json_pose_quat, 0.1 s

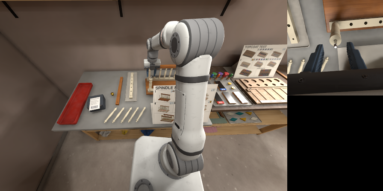R 584 144 226, 0 0 -100, 11 -99 0, 42. Base. Camera -1 156 706, 62 5 -79, 8 -100 0
{"arm": {"position": [0.584, 0.144, 0.226], "rotation": [0.001, 0.998, 0.055, 0.000], "gripper": 0.042}, "base": [0.000, 0.000, 0.000]}

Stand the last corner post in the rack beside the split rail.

{"arm": {"position": [0.584, 0.143, 0.222], "rotation": [-0.001, 0.998, 0.055, 0.001]}}
